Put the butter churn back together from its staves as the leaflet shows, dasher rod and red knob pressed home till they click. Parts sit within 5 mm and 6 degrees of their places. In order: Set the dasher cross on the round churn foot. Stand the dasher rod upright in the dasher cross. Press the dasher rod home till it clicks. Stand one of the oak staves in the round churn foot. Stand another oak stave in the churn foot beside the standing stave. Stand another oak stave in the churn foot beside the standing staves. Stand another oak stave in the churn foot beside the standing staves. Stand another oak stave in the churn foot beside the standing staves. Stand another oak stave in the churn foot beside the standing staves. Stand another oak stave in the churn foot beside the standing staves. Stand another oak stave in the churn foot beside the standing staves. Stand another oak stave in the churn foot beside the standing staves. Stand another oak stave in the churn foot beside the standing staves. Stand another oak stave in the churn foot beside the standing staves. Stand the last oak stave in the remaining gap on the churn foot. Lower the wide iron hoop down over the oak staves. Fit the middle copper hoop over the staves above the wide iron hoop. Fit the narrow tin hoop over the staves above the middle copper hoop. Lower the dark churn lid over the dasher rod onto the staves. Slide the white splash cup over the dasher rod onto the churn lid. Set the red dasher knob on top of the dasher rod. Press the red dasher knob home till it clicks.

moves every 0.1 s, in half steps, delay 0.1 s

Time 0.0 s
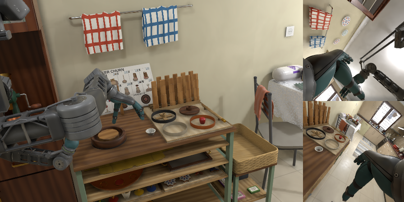C523 R465628506500600500595500531096t515488623i521606624m504606625r487607622e448576406 L411633507564443449495563422096t515512623i521394624m504394625r487393622e296659523

hold
R500496500 L500496500
R500488500e500488500 L500488500e500488500
R500474500e500474500 L500476500e500474500
R500462500e500462500 L500462500e500460500
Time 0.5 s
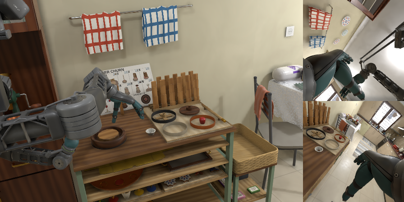C523 R465627506500600500595500531096t515488623i521606624m504606625r487607622e448576406 L411632507565443449495563422096t515512623i521394624m504394625r487393622e296658523

R500454500e500454500 L500452500e500456500
R500444500e500450500 L500442500e498454501
R500446500e500452500 L500448500e498454501
R500452500e500454500 L500454500e500454500
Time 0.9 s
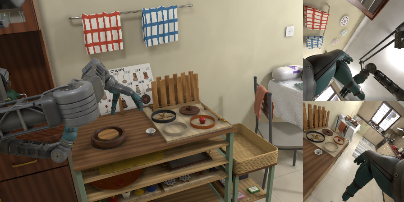C523 R465616506500600500595500531096t515488623i521606624m504606625r487607622e448567406 L411621507564443449495563422096t515512623i521394624m504394625r487393622e296649523

R500454500e500454500 L500456500e500454500
R500456500e500454500 L500456500e500456500
R500456500e500456500 L500456500e500456500
R500458500e500456500 L500456500e500456500
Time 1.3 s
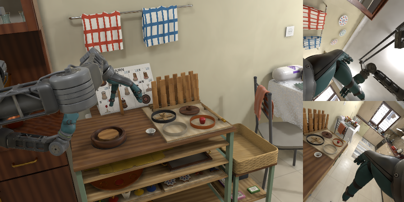C523 R465607506500600500595500531096t515488623i521606624m504606625r487607622e448557406 L411612507564443449495563422096t515512623i521394624m504394625r487393622e296640523

R500456500e500456500 L500456500e500456500
R500456500e500456500 L500456500e500456500
R500456500e500456500 L500458500e500456500
R500456500e500456500 L500458500e500456500
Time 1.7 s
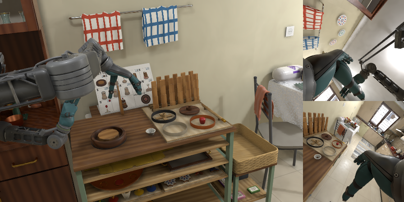C523 R465598506500600500595500531096t515488623i521606624m504606625r487607622e448548406 L411603507564443449495563422096t515512623i521394624m504394625r487393622e296631523

R500458500e500458500 L500458500e500456500
R500458500e500456500 L500456500e500456500
R500458500e500456500 L500458500e500456500
R500464500e500460500 L500464500e502456499
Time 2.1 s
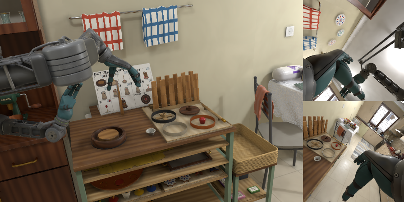C523 R465589506500600500595500531096t515488623i521606624m504606625r487607622e448540406 L411594507564443449495563422096t515512623i521394624m504394625r487393622e296622523

R500474500e501470502 L500474500e504464498
Re500482500
hold
R500500500
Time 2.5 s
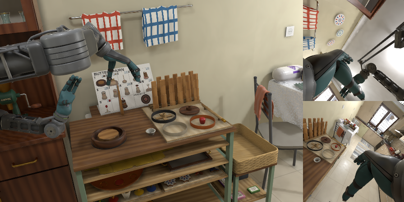C523 R465585506500600500595500531096t515488623i521606624m504606625r487607622e448533406 L411590507564443449495563422096t515512623i521394624m504394625r487393622e296615523

hold
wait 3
R496502502501500502500
R491506504502498505500
R485512506505494511500
